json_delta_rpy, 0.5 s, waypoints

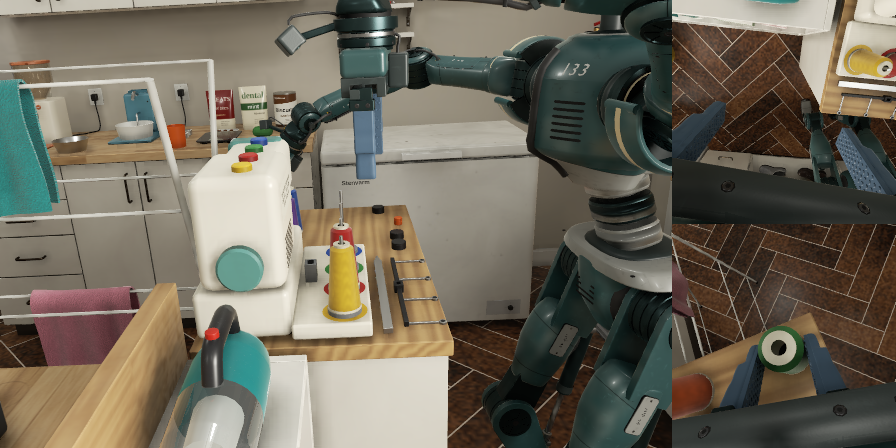R 633 -495 85, 54 -18 -82, -31 -95 0, 40. L 501 306 328, 0 0 -100, -26 -96 0, 110. Base. Camera 618 960 480, -10 -94 -33, -99 13 -5

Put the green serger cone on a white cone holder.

{"right": {"position": {"x": -3.6, "y": 7.6, "z": 70.4}, "rotation": {"roll": 0.0, "pitch": 0.0, "yaw": 0.5}, "grip": 0.31}, "left": {"position": {"x": 0.1, "y": 0.0, "z": 0.1}}, "base": {"forward": -0.1, "left": -0.1, "turn_left": 0.0}}
